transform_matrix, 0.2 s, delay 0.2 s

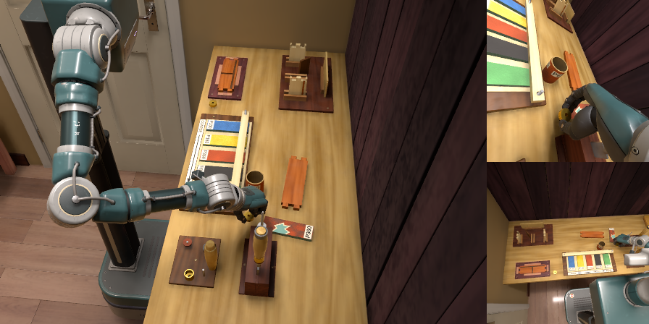R 439 -254 57, 6 -4 -100, 65 76 1, 20, tips 15 29 124, 23 65 125, 6 64 125, -10 43 56, -22 42 51. Base. Camera 483 -1003 1094, -5 67 -74, 100 8 0
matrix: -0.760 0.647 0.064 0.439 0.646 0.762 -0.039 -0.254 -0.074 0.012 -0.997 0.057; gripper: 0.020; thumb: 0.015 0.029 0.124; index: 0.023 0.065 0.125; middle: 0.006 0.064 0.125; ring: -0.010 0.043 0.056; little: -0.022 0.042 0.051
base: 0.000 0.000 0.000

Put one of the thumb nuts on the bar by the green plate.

matrix: -0.728 0.683 0.061 0.426 0.682 0.730 -0.040 -0.239 -0.072 0.012 -0.997 0.097; gripper: 0.005; thumb: 0.017 0.051 0.116; index: 0.022 0.053 0.121; middle: 0.006 0.055 0.121; little: -0.021 0.041 0.052
